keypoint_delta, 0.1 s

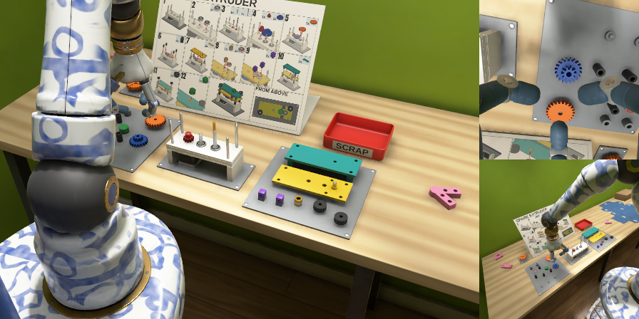R -232 601 948, 0 100 0, -71 0 70, 40, tips 0 -28 132, 24 14 132, -24 14 133. Base. Camera 694, -1 62 79, 100 1 0

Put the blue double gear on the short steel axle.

R488534506503501511500500493t500499501i499500500m500500500 B500500500
